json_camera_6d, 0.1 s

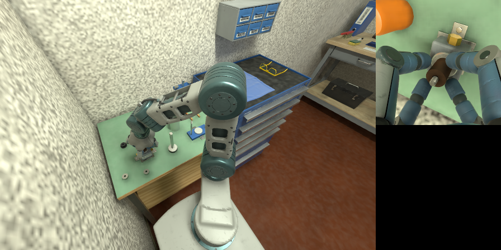R -215 99 720, -24 45 86, -4 88 -47, 34, tips 0 -26 158, 27 0 157, 0 27 158, -27 0 158. Base. Camera 1532, 0 -67 -74
{"arm": {"position": [-0.215, 0.099, 0.720], "rotation": [0.971, 0.146, 0.192, -0.040, 0.881, -0.471], "gripper": 0.034, "thumb": [0.000, -0.026, 0.158], "index": [0.027, 0.000, 0.157], "middle": [0.000, 0.027, 0.158], "ring": [-0.027, 0.000, 0.158]}, "base": [0.000, 0.000, 0.000]}

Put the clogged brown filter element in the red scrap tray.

{"arm": {"position": [-0.215, 0.099, 0.720], "rotation": [0.971, 0.146, 0.192, -0.040, 0.881, -0.471], "gripper": 0.008, "thumb": [0.000, -0.015, 0.158], "index": [0.015, 0.000, 0.157], "middle": [0.000, 0.015, 0.158], "ring": [-0.015, 0.000, 0.158]}, "base": [0.000, 0.000, 0.000]}
